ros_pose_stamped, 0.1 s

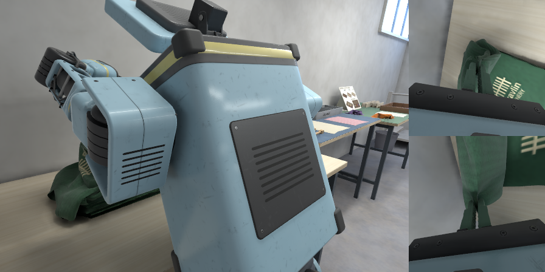R 393 169 239, 2 65 -76, 5 -76 -64, 7. L 619 175 239, 10 50 -86, 8 -87 -49, 7. Base. Camera -353 387 484, 74 -61 -29, -63 -77 2
right_pose: {position: {x: 0.3931, y: 0.1690, z: 0.2393}, orientation: {x: -0.939, y: -0.022, z: -0.017, w: 0.343}}
right_gripper: {position: 0.0065}
left_pose: {position: {x: 0.6187, y: 0.1753, z: 0.2395}, orientation: {x: -0.964, y: -0.028, z: -0.060, w: 0.257}}
left_gripper: {position: 0.0065}
base: {forward: 0.0000, left: 0.0000, turn_left: 0.000}

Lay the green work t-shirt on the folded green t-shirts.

right_pose: {position: {x: 0.3938, y: 0.1590, z: 0.2310}, orientation: {x: -0.942, y: -0.021, z: -0.014, w: 0.335}}
right_gripper: {position: 0.0057}
left_pose: {position: {x: 0.6190, y: 0.1650, z: 0.2304}, orientation: {x: -0.966, y: -0.027, z: -0.065, w: 0.250}}
left_gripper: {position: 0.0044}
base: {forward: 0.0000, left: -0.0002, turn_left: 0.000}
